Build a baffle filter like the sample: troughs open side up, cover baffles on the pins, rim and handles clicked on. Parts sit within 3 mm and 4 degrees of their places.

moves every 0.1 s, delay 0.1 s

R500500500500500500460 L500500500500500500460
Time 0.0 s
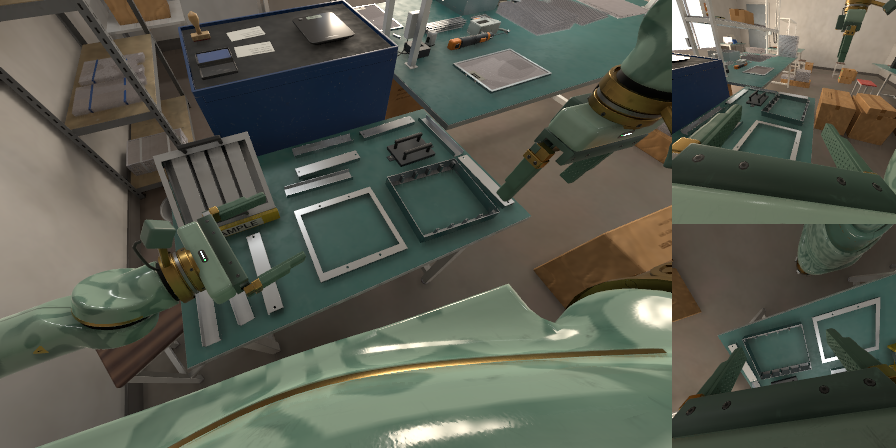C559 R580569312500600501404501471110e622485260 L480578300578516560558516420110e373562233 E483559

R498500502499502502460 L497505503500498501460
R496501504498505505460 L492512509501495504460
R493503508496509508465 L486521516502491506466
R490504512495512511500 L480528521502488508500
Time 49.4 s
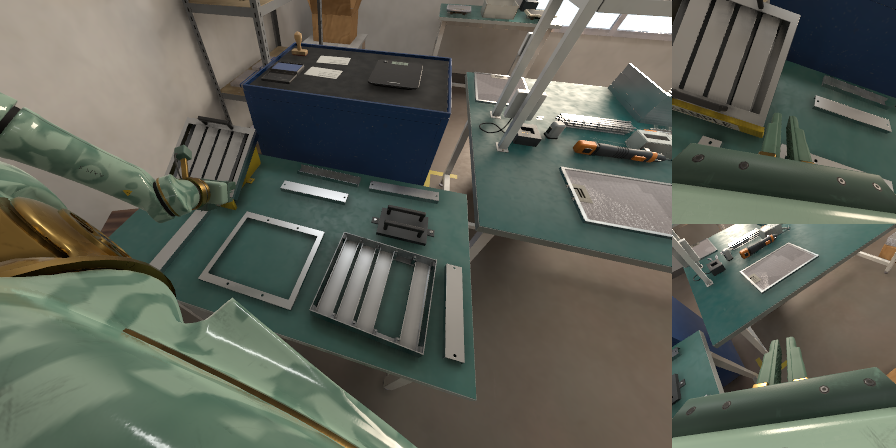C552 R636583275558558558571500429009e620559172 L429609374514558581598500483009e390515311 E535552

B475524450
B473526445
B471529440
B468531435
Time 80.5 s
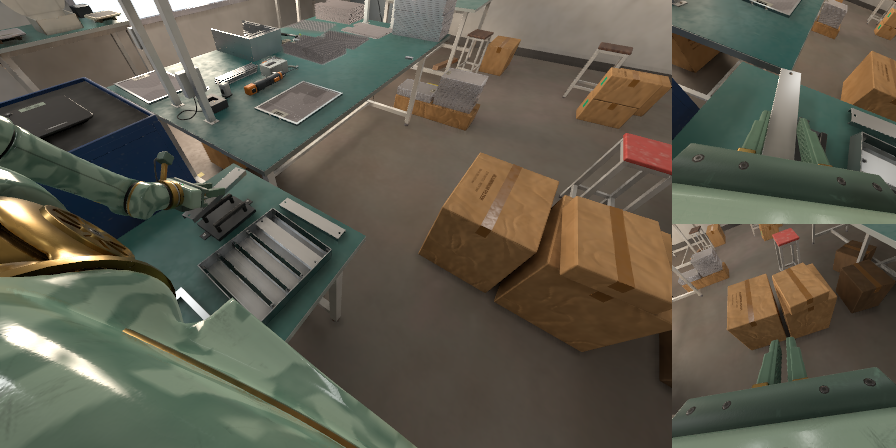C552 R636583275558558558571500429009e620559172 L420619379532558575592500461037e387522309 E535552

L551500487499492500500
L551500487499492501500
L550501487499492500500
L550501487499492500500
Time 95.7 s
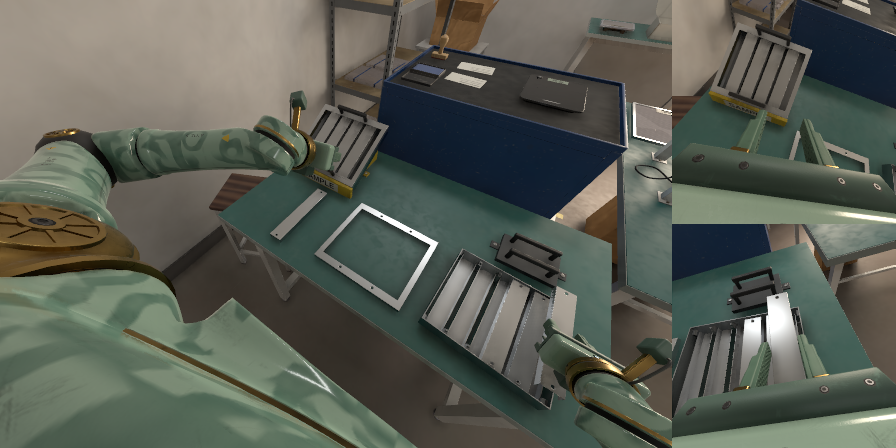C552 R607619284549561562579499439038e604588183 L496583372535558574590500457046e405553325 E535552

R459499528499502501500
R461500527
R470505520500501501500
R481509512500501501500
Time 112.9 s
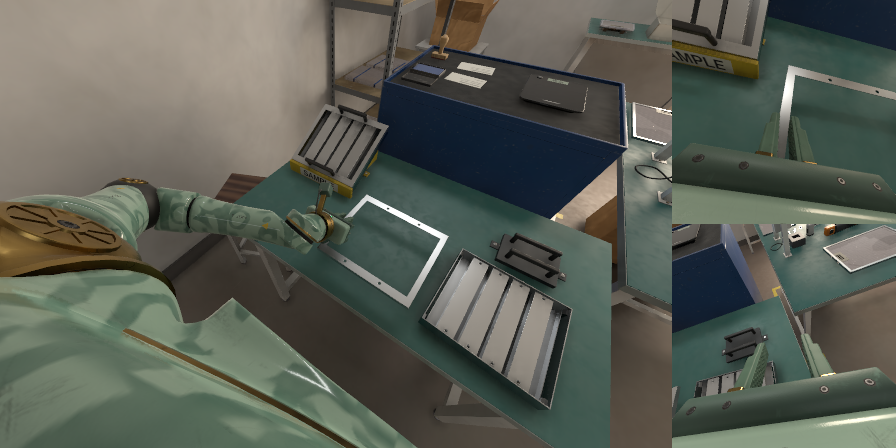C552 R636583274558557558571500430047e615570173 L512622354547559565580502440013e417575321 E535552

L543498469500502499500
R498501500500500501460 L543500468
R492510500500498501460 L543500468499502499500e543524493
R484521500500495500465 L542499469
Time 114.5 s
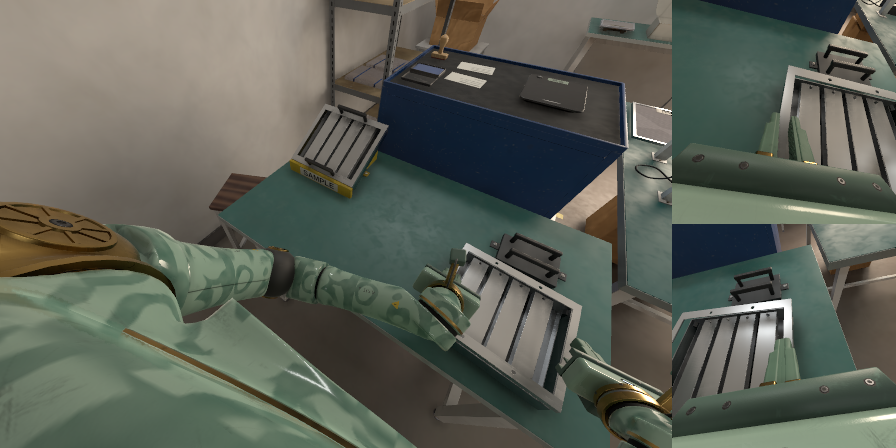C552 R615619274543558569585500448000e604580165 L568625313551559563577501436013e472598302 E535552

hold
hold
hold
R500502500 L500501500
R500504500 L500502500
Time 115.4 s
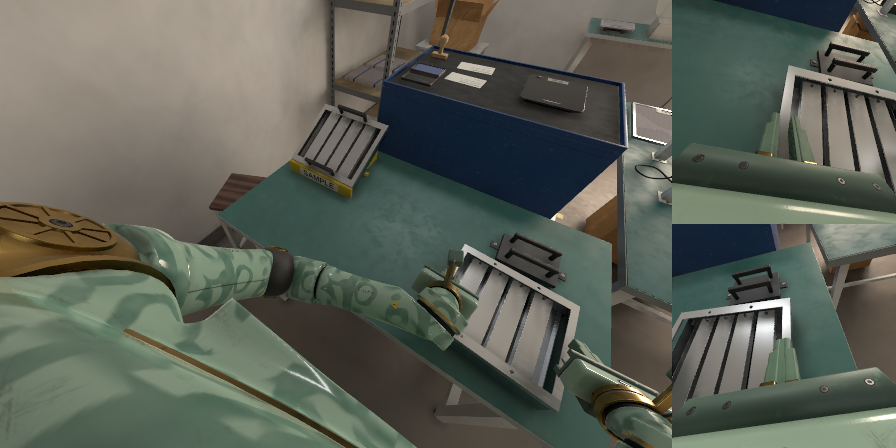C552 R615621274543559569585500447000e604581165 L568626314551559562577500437013e471598302 E535552

R500506499 L500503500
R500506499 L500503500
R500505500 L499503499
R499505500 L500503499
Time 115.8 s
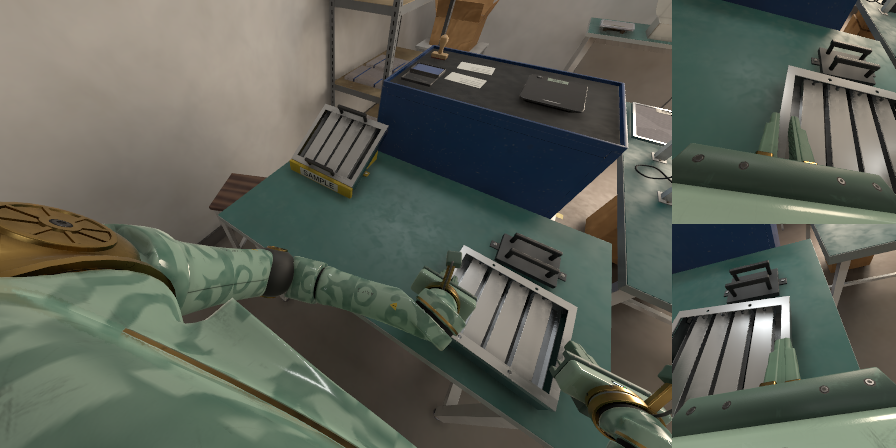C552 R615624274543559569585500448000e603582165 L568628314551559562577500436013e471598302 E535552

R500505500e494506500 L500503499
R500505500e494506500 L500503500
R500503500e497503500 L499502500
Re499500500
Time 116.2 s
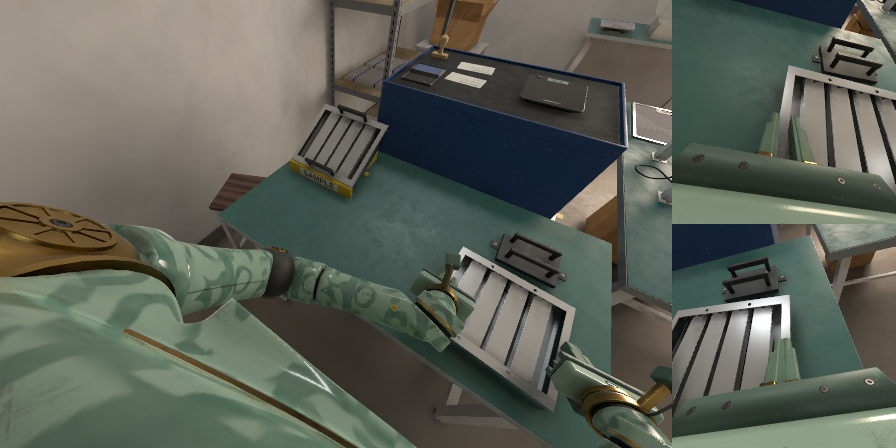C552 R615626274543559569585500447000e601584165 L568630314551559562577500436013e471598302 E535552

hold
hold
hold
R499502500500501500500
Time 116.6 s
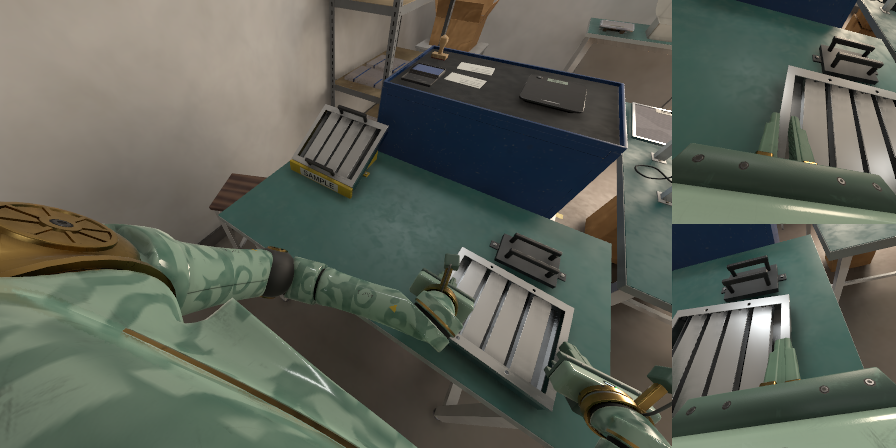C552 R615626275543559569585500448000e601584165 L568630314551559562577500437013e471598302 E535552

R499504500
R499505500 L500501500
R500505500 L500503500
R500506499 L500505499
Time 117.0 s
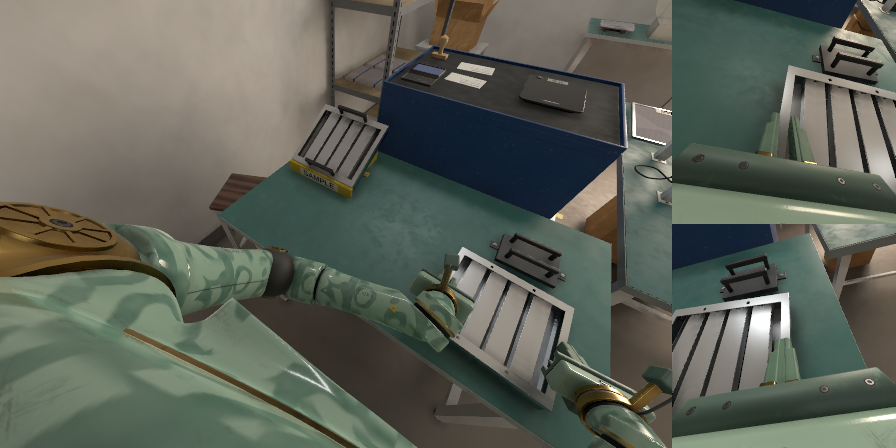C552 R615628275543558569585500447000e600585166 L568630314551559562577500437013e471598302 E535552

R500508499500500500500 L500507500
R500510499 L500509500
R500512499 L499511500
R501501500499500501500 L500500500
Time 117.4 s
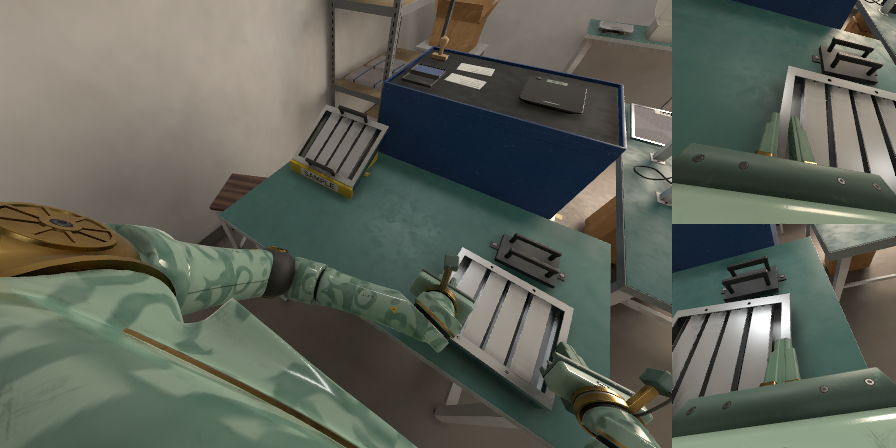C552 R616628275544556570585500447000e600586166 L569631314552558563577500437013e472599302 E535552

R501501500498500501500
L500500500499500501500
hold
hold
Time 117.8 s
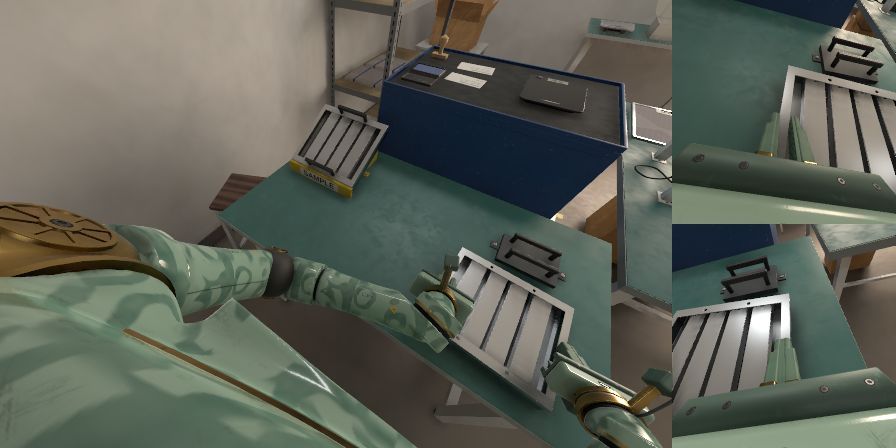C552 R615628275544557570585500447000e600585165 L568630314551559563577500436013e471598302 E535552

hold
R499493499499500501500 L499499500
R499487499 L499497500
R500488500499500500500
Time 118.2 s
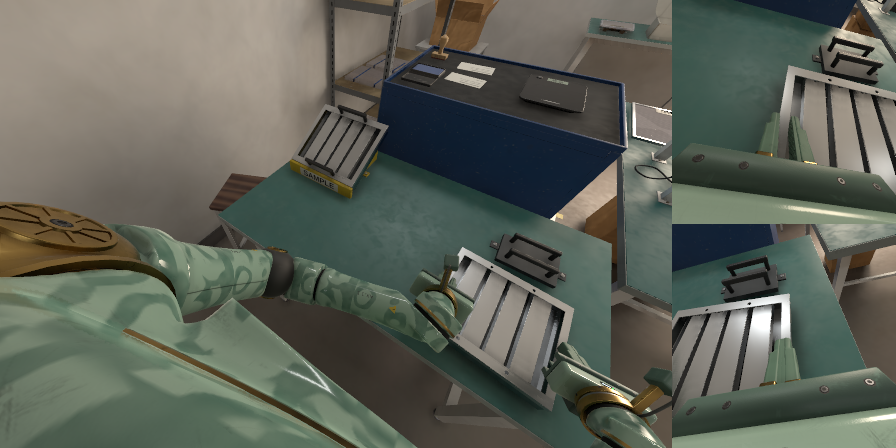C552 R615625274543558569585500447000e601584165 L568630314551559562577500436013e471599302 E535552

hold
hold
hold
L499499500
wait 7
R502485500500501500500 L500499500500500500517
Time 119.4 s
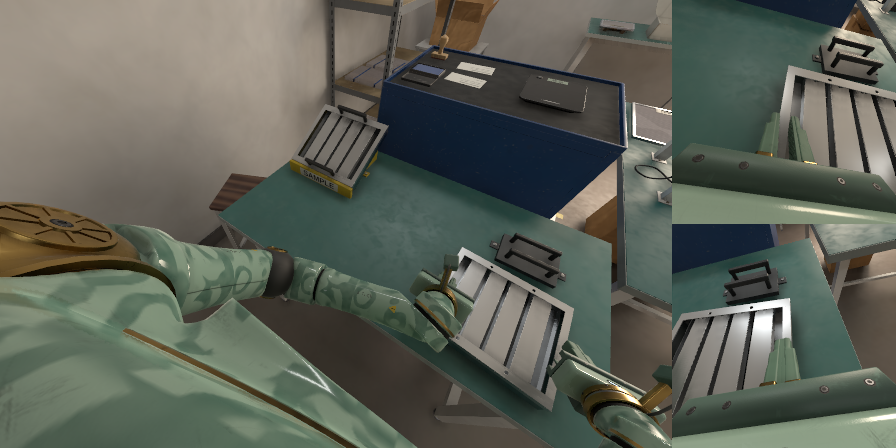C552 R615624275543558569585500447000e601584165 L568631314551559562577500436013e471598302 E535552

R506471500500502500500 L499497500
R515460500500504499500 L499484500
R522458499501506499500 L498470500500499501505
R526455499501508500500 L494459503
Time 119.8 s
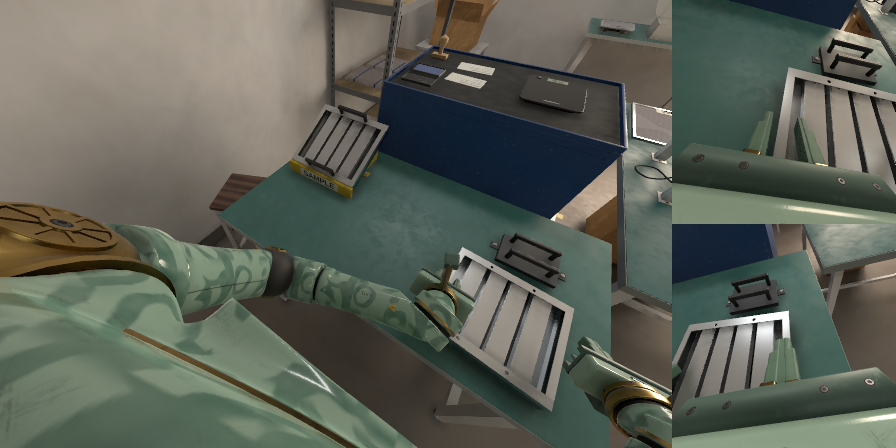C552 R620612274547558567582500443000e606578166 L568626314551559562577500437035e471598302 E535552

R526455500500508500500 L486457509
R526454501500508499500 L473469520
R525456500500508499500e511490512 L462486528
R521462500500507500500e509493511 L456496532500499500500
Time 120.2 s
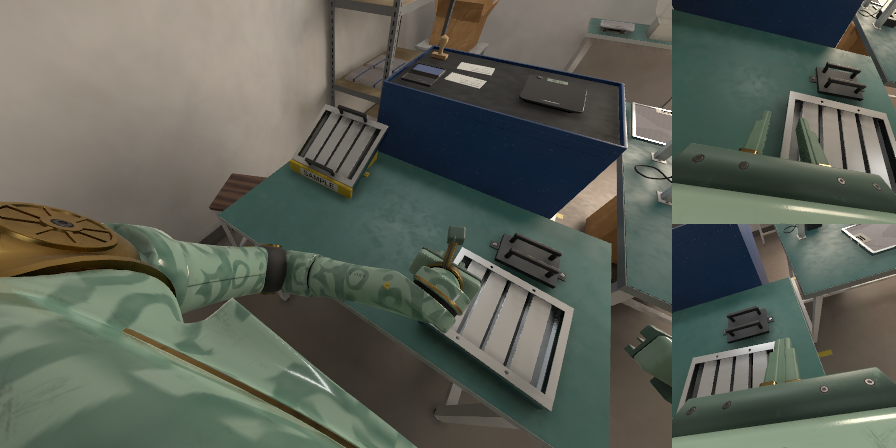C552 R631593274554557562575500434000e612572170 L560612320550559563578500437035e463597307 E535552

R516471500500505500500 L455499532
R509484500 L456500532500499500500
L456500532
L455500531500499500500
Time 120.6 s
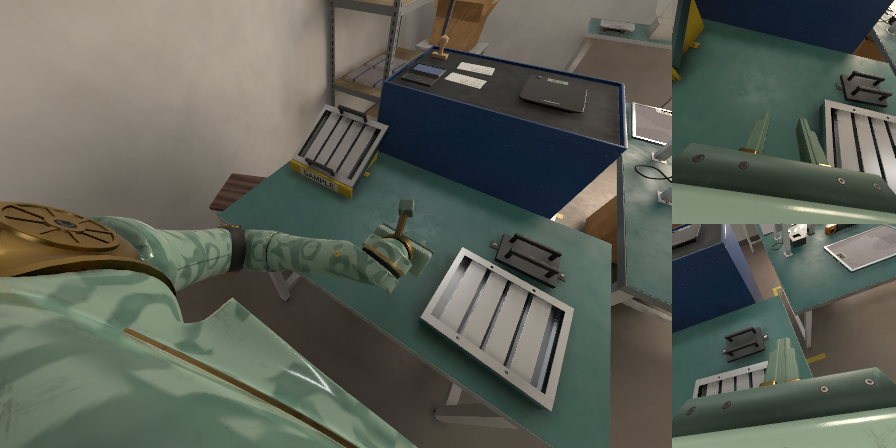C552 R636583274558557558571500430000e614571173 L541611333550559563578500438035e442592315 E535552

L454500530500498501500
L454500528
L453500526499499500500
L452500524499499500500
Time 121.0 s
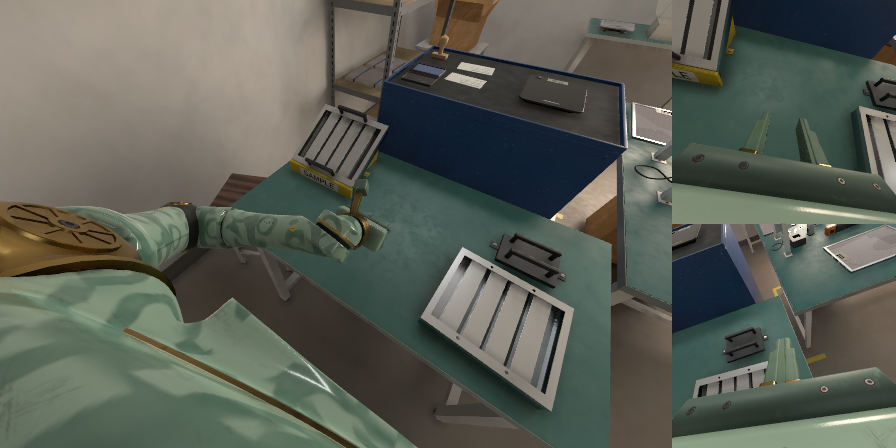C552 R636583274558557558571500430000e614571173 L522611346549560564579500439035e420580319 E535552

L450500522
L449500519500499500500
L447499517500498500500
L447500515
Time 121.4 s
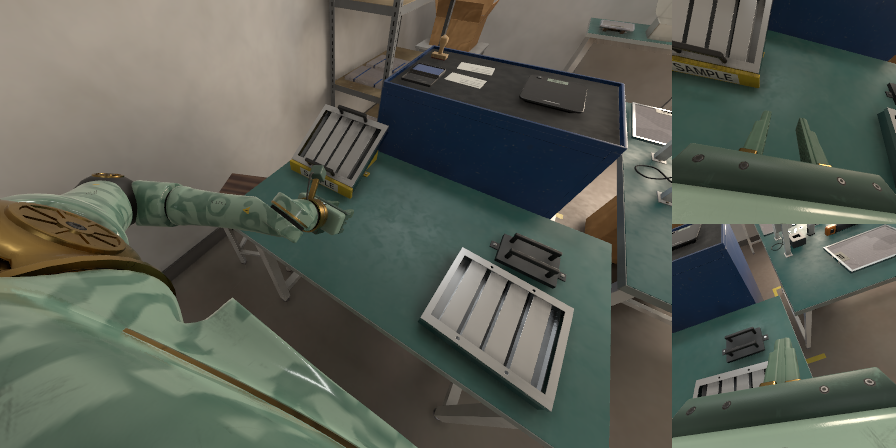C552 R636583274558557558571500430000e614571173 L501611355548560564580500440035e401561318 E535552

L447500514
L447500512500499500500
L446500510500498500500
L446500507
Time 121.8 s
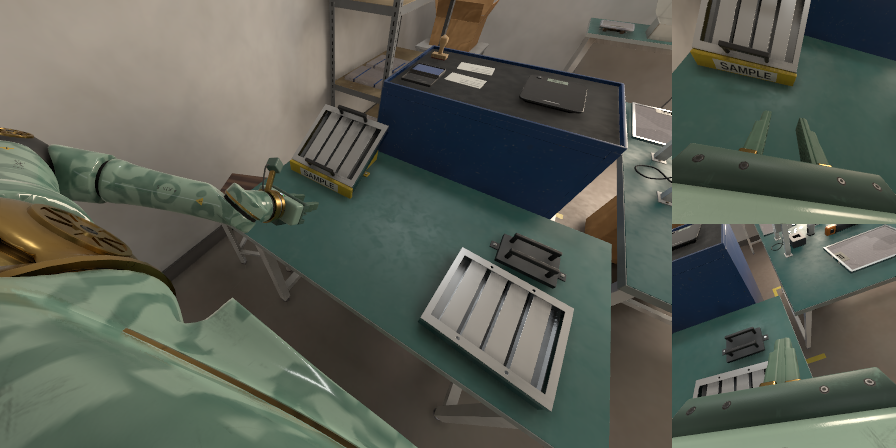C552 R636583274558557558571500430000e614571173 L478611360547560565581500441035e390539314 E535552

L446500507500499501500
L445500505500499501500
L446500504
L446500504500499500500e493476483
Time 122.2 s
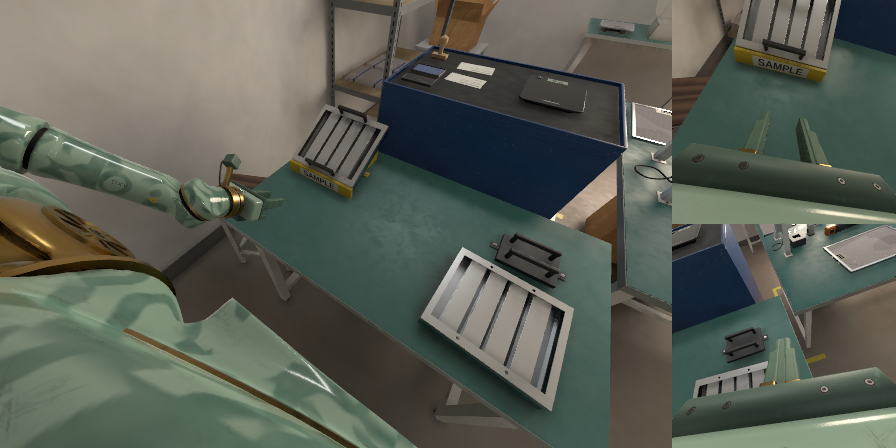C552 R636583274558557558571500430000e614571173 L455611363546560565581500442035e388520309 E535552

L446500504500498500500
L447500503
L450500503
L465500502
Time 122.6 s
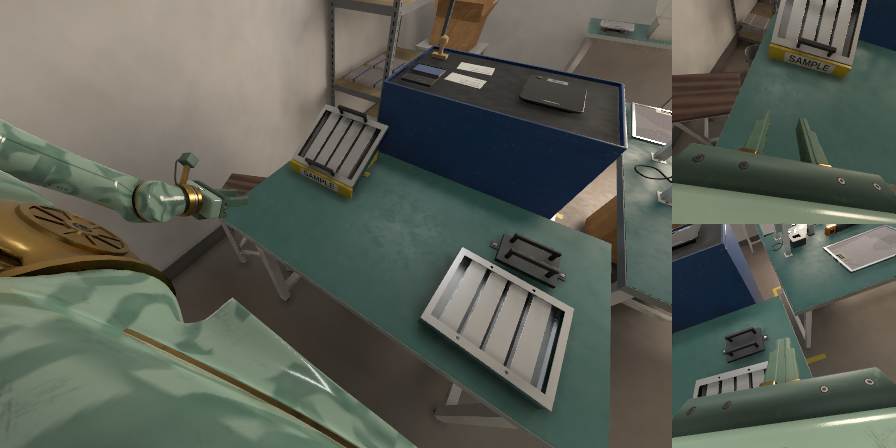C552 R636583274558557558571500430000e614571173 L435611364545560566582500443035e385515304 E535552

L480500501
L490499500500499500500
L494499500
hold
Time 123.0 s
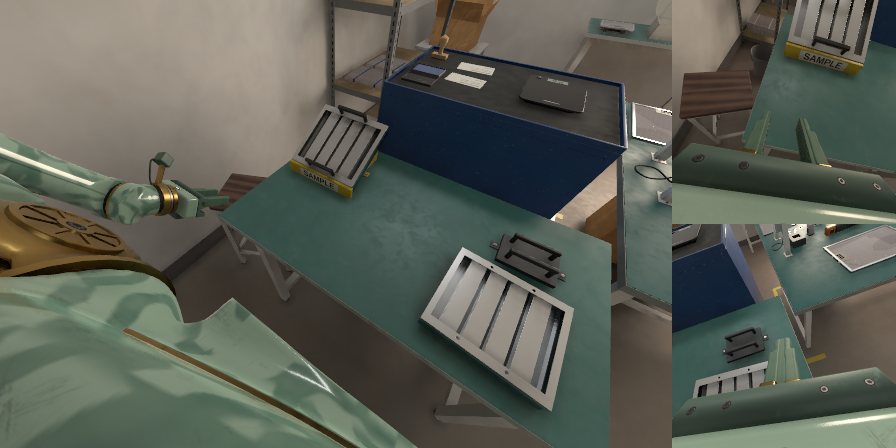C552 R636583274558557558571500430000e614571173 L424611365545561566583500444035e384513301 E535552

hold
hold
hold
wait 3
L501499500 B500500498
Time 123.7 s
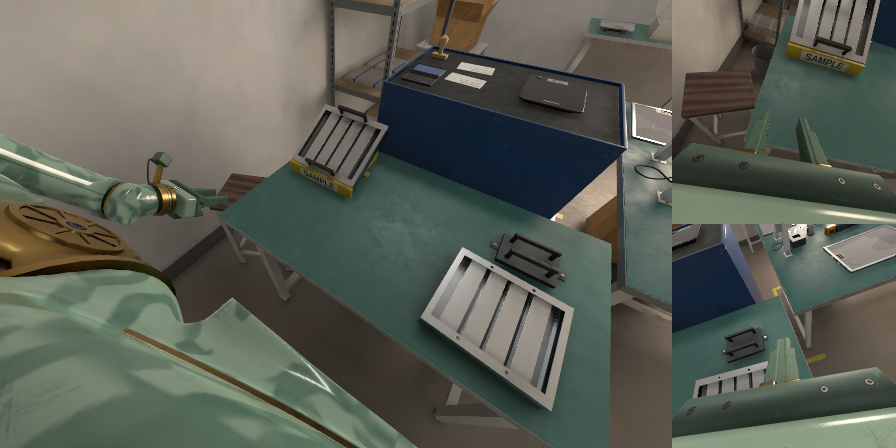C552 R636583274558557558571500430000e614571173 L424611365545561566583500444035e384513301 E535552

B500501494
B500503487
B499505480
B499507473
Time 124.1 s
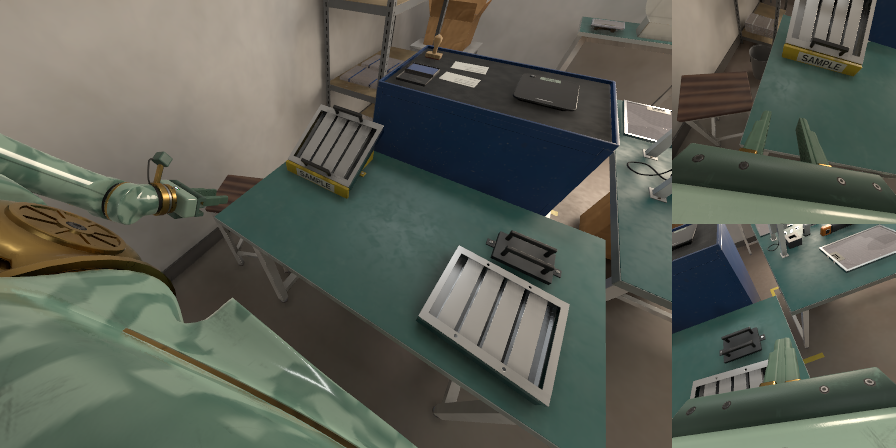C552 R636583274558557558571500430000e614571173 L424611365545561566583500444035e384513301 E535552

L499500500 B499508466
B499510459
B499511453
B499513448
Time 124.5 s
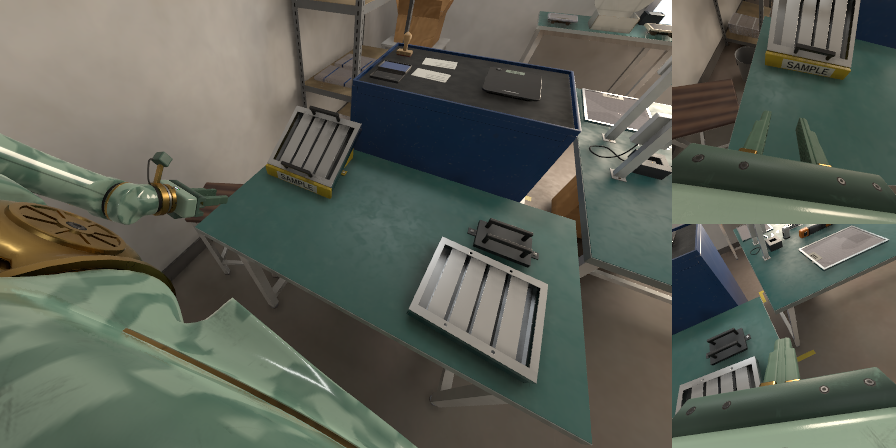C552 R636583274558557558571500430000e614571173 L424611365545561566583500444035e384513301 E535552

B499514442
B499515437
B499516432
B499517428
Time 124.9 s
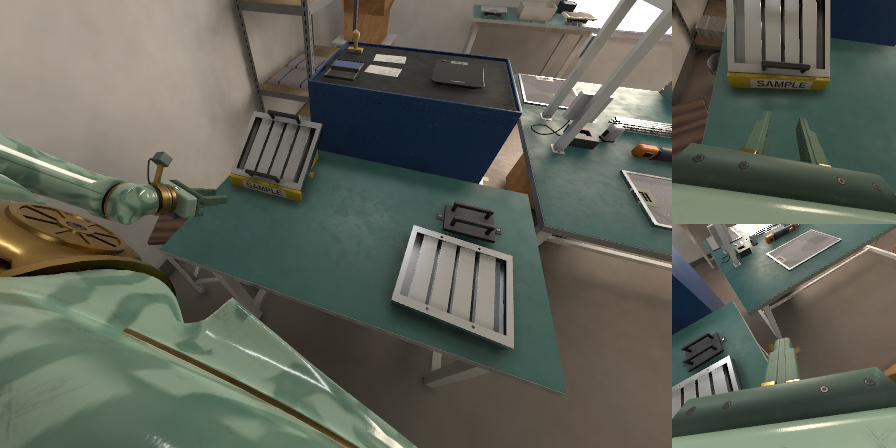C552 R636583274558557558571500430000e614571173 L424611365545561566583500444035e384513301 E535552

B499518424
B499519421
B499519419
B499520416
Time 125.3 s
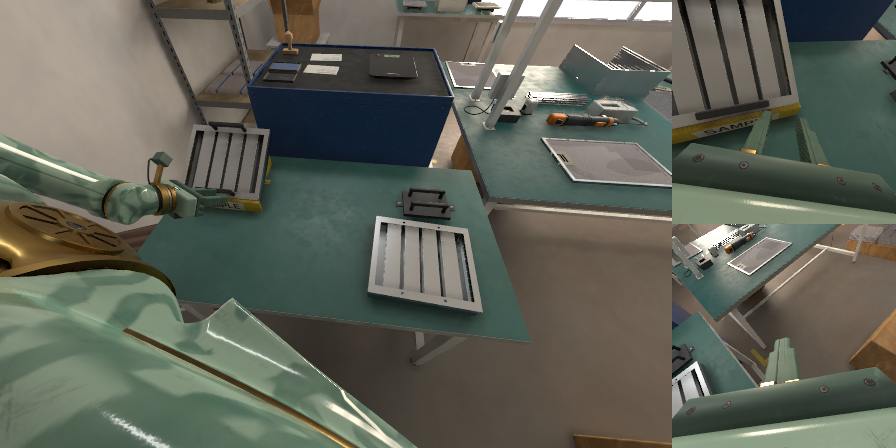C552 R636583274558557558571500430000e614571173 L424611365545561566583500444035e384513301 E535552

B499520415
B499521413
B499521412
B498520414
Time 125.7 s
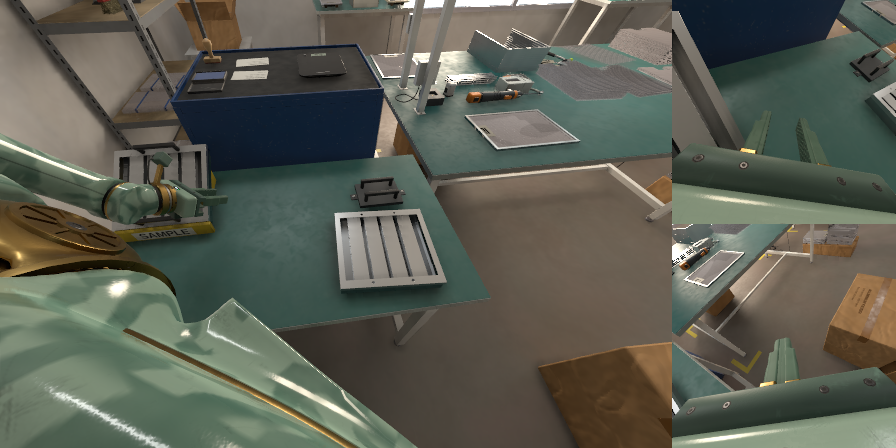C552 R636583274558557558571500430000e614571173 L424611365545561566583500444035e384513301 E535552

B498520414
B499521414
B499520416
B499519419
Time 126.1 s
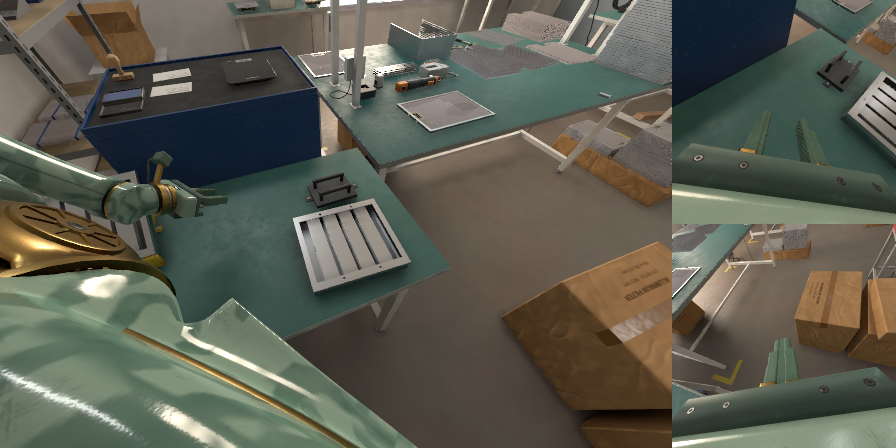C552 R636583274558557558571500430000e614571173 L424611365545561566583500444035e384513301 E535552

B499518422
B499518425
B499517431
B499516433
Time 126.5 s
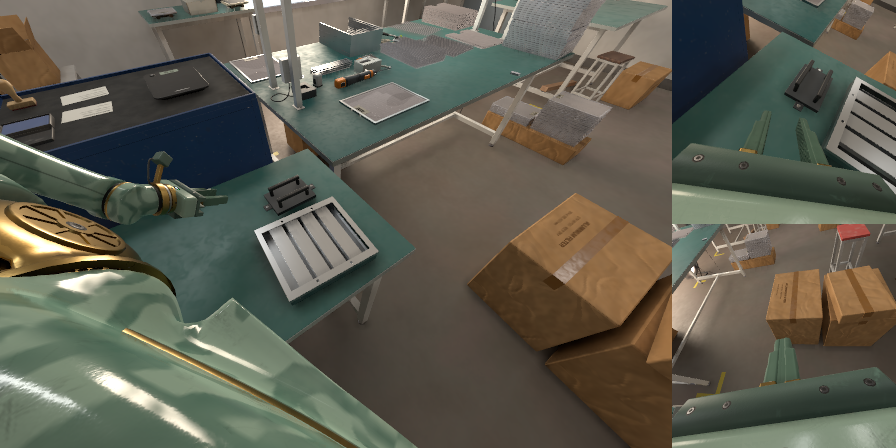C552 R636583274558557558571500430000e614571173 L424611365545561566583500444035e384513301 E535552

B499514440
B499513444
B499512451
B499510457
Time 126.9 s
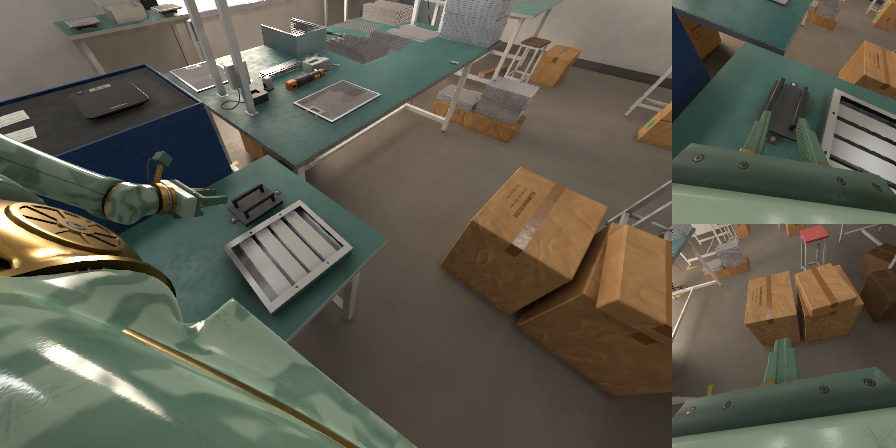C552 R636583274558557558571500430000e615571175 L424611365545561566583500444035e383513299 E535552

B499509462
B499507469
B499506476
B499504484
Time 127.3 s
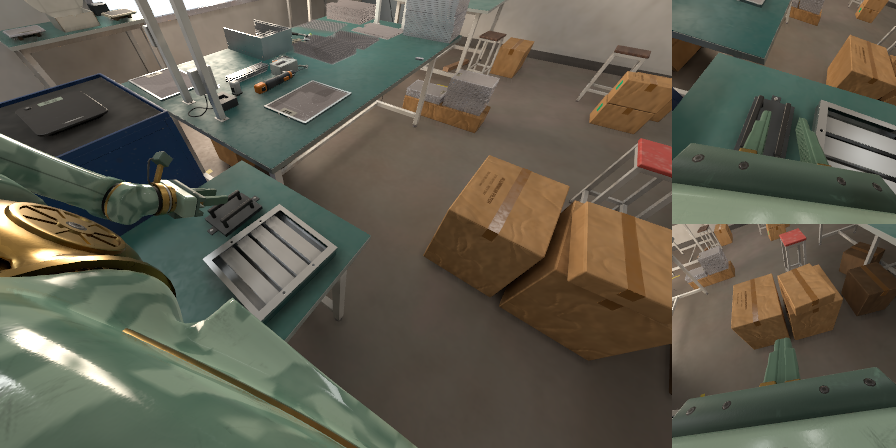C552 R636583274558557558571500430000e614571173 L424611365545561566583500444035e384513301 E535552

B500502490
hold
hold
hold
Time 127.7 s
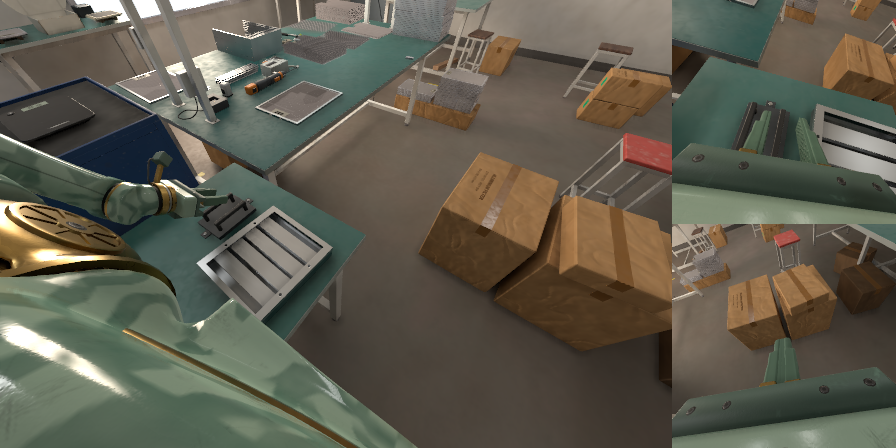C552 R636583274558557558571500430000e614571173 L424611365544561566583500444035e384513301 E535552

hold
L502513502500501500500
L504526504
L505535505501502499500
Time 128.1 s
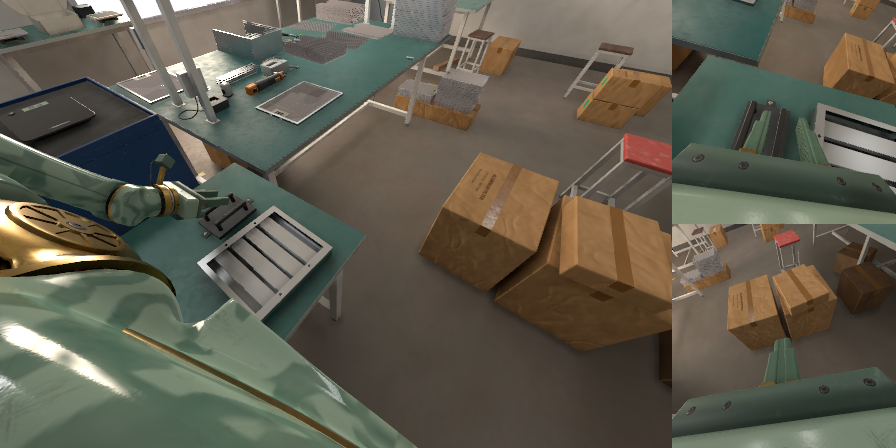C552 R636583274558557558571500430000e614571173 L425617366545561566582500443035e384518304 E535552

L504535504
L502529502500501500500
L501521501
L500512500
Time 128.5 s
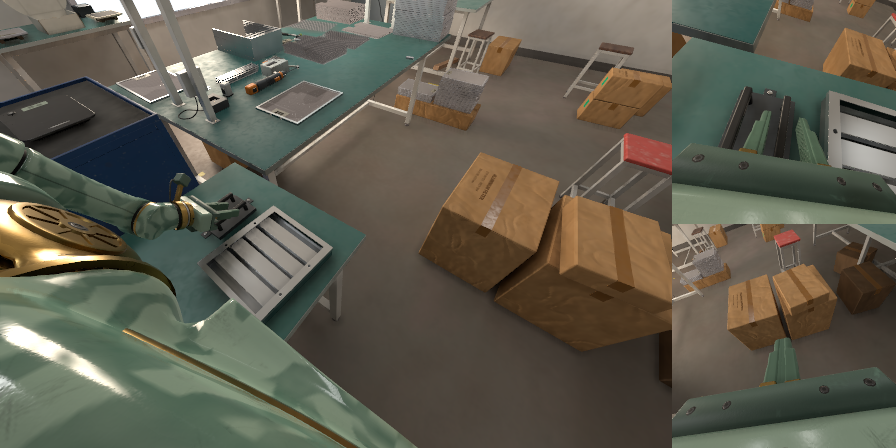C552 R636583274558557558571500430000e614571173 L426629367547560565581500441035e386529308 E535552

hold
L499500499
hold
hold
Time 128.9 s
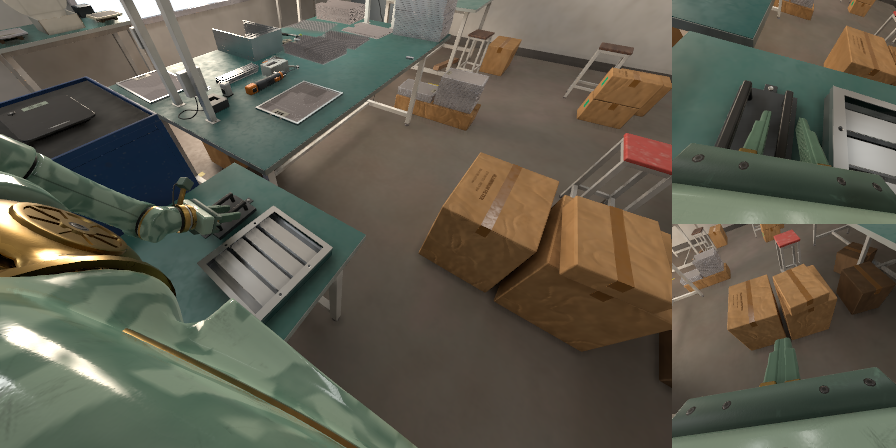C552 R636583274558557558571500430000e614571173 L426630367547560565581500442035e386530309 E535552

L500499500500500500465
hold
hold
hold
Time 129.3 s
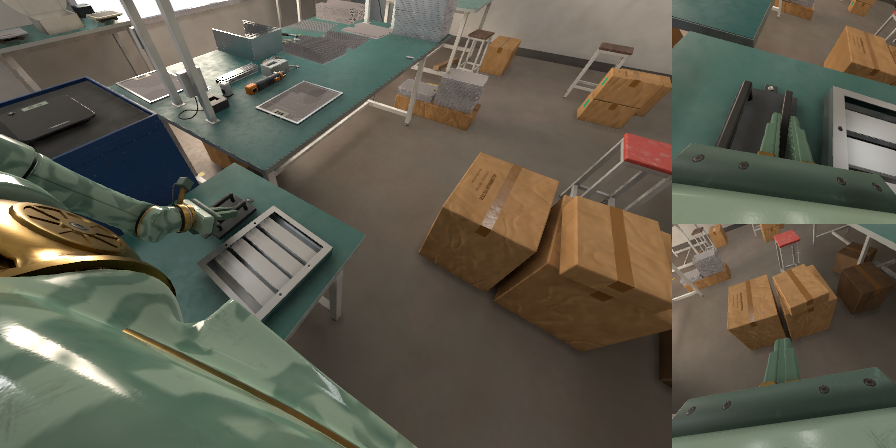C552 R636583274558557558571500430000e614571173 L426630367547560565581500442011e386530309 E535552

L500498500
L500486500
L501473497
L507467487500501500500
L516470475500503500500
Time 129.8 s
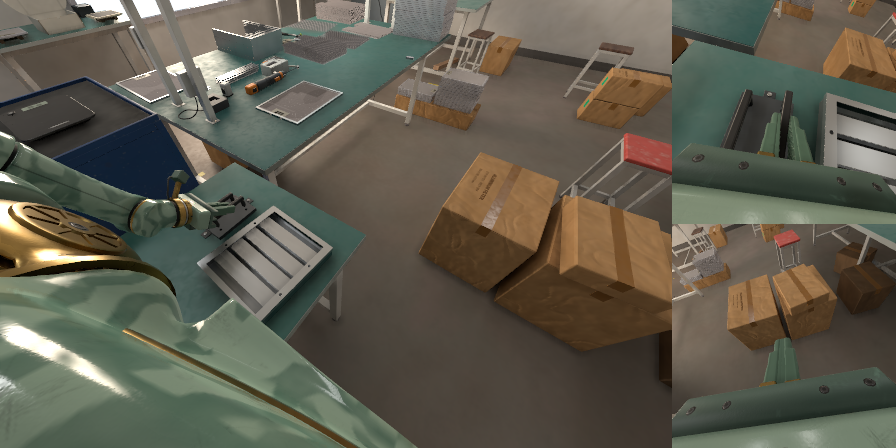C552 R636583274558557558571500430000e614571173 L427621365547560565581500441011e385522305 E535552

L523483465500505500500
L525495461500505500500
L519506470500504499500
L511513483
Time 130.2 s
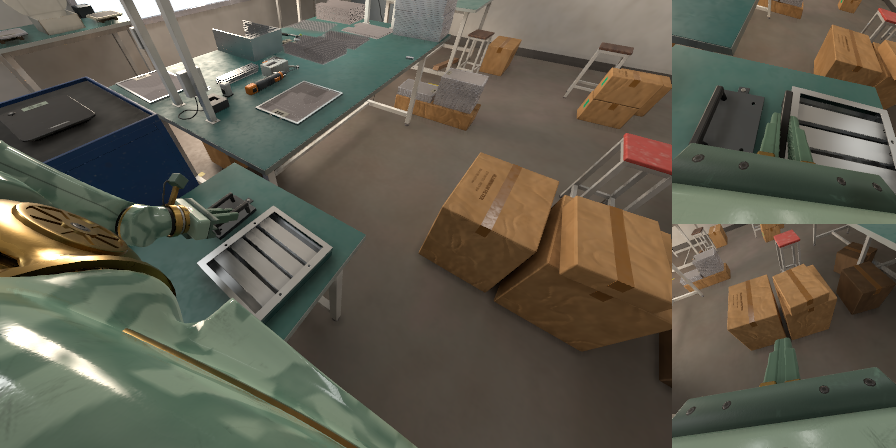C552 R636583274558557558571500430000e614571173 L435617352550560562578501437011e384517303 E535552

L505511492
hold
hold
hold
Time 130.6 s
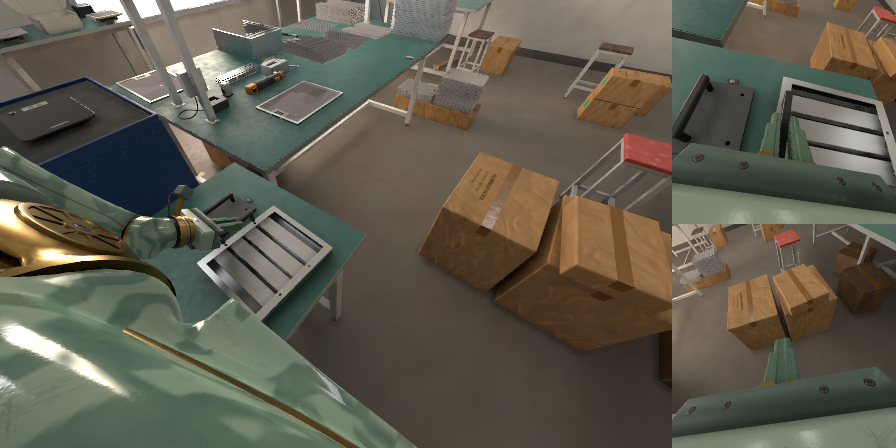C552 R636583274558557558571500430000e614571173 L437621349551560562577500436011e385520305 E535552

hold
L500502501
L501504501500501500500
L501505501
L500505500
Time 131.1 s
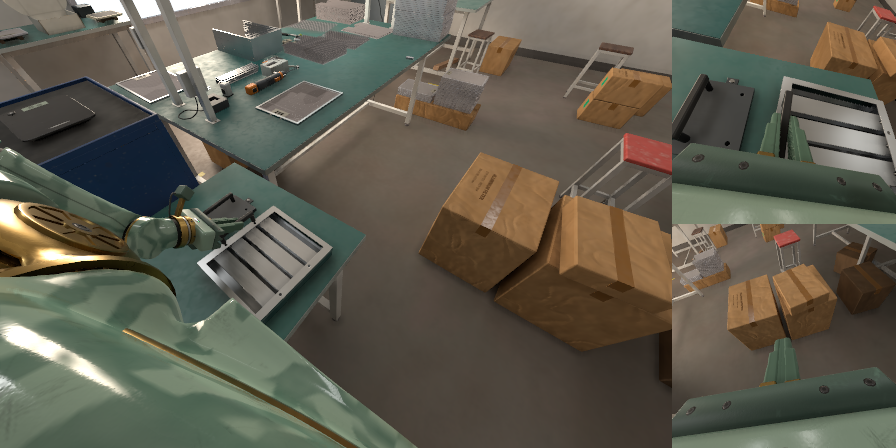C552 R636583274558557558571500430000e614571173 L438622349552560561576500436011e385522306 E535552

L500505500
L500504500
L500504500
L500505500
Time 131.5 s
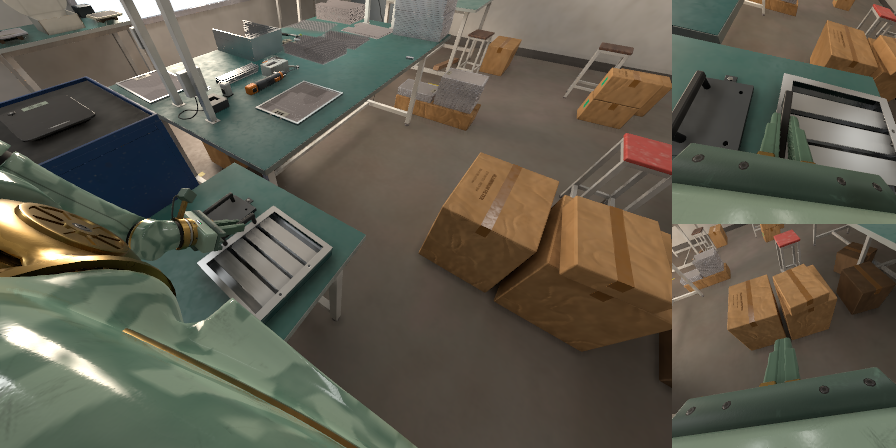C552 R636583274558557558571500430000e614571173 L438624349552560561576500435011e385523306 E535552

L500506500
L500507500
L500510500
L500512500
